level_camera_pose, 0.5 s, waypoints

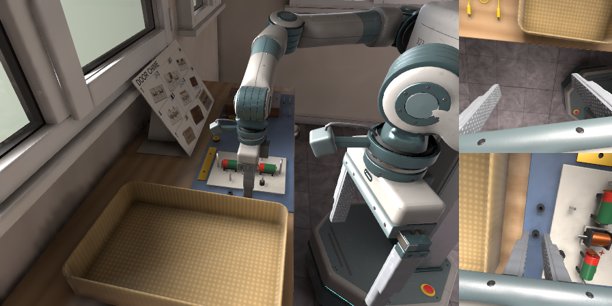R 50 555 578, 0 100 0, 19 0 98, 23. L 185 376 258, 0 100 0, -6 0 100, 128. Base. Camera 1351, 0 60 80, 100 0 0
R512639394500600500519500598023 L546594315500600500494500600128 B500500500

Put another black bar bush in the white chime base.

R512644394
